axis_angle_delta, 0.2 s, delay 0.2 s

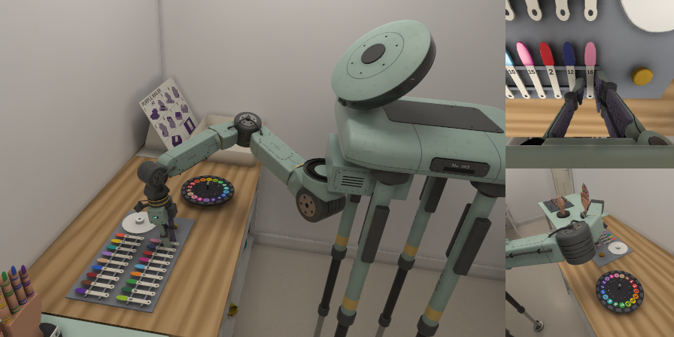R 690 29 30, -14 0 -99, -3 -100 0, 17. Base. Camera 358 928 853, 7 -86 -50, -99 -12 7

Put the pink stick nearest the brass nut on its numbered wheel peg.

position: 0.0 0.0 -0.2; rotation: 0.87 -0.48 -0.09 0.1; gripper: 0.9
base: 0.0 0.0 0.0
